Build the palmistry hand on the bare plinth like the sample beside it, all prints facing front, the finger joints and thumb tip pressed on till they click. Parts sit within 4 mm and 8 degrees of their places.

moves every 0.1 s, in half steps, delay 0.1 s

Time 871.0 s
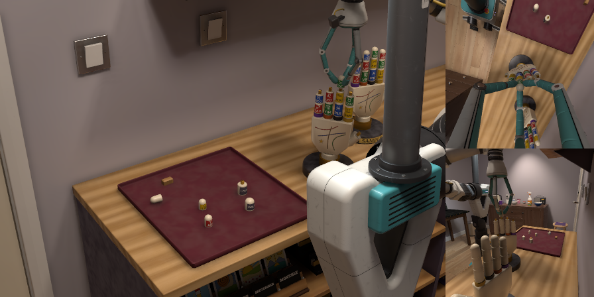C530 R574652598498600501461499592013t500488699i511507699m489507699e650611554

hold
Rt499513495i480489491m518491493
Rt499515495i478487490m520489492
Rt499517493i475486488m522488490
Rt499516494
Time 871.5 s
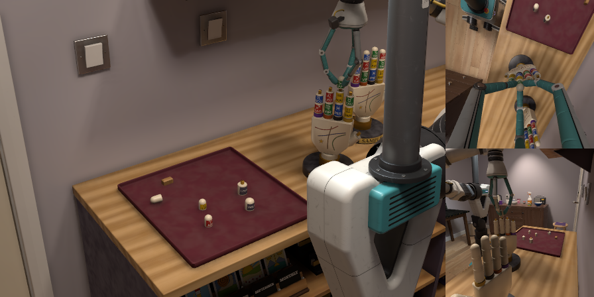C530 R574653598498600501461498592012t500488699i511507699m489507699e650611554

Rt499516494
Rt499516494
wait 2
R499500498500486500500
R499502498500474500500
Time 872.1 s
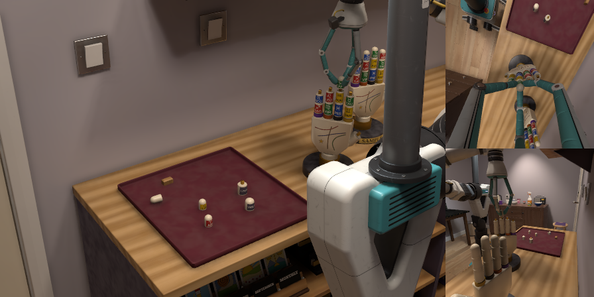C530 R574653598498600501461498592012t500489698i511507699m489507699e650611554

R499508498500470500500
R498516496500476500500
R500526496
R500532496
